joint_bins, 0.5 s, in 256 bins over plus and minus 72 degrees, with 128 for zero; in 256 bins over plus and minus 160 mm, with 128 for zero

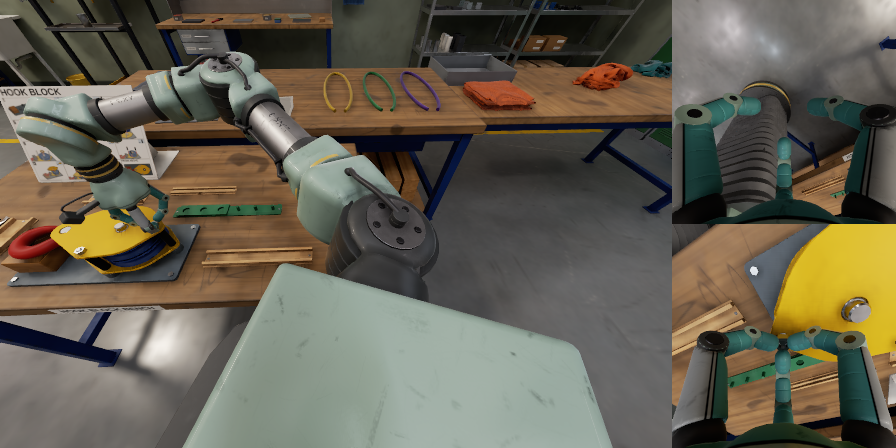R joints 103 41 -107 83 -110 99 -135, 566 -276 937, 0 0 -100, 82 -58 0, 12, tips 0 -15 131, 12 6 132, -11 5 132. L joints 130 68 -115 105 -115 122 -1, 414 411 1054, 0 -1 -100, 100 9 0, 57, tips 0 36 138, 32 -18 138, -32 -18 138. Torso joints 323. Base. Head -73 50. Camera 47 -72 1353, 19 -61 -77, -96 -29 0

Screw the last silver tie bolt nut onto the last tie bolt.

123 130 138 131 119 135 234 0 128 128 128 128 127 127 128 128 128 128 128 128 128 128 128 128 102 128 128 128 128 128 128 128 128 128 128 128 128 128 128 128
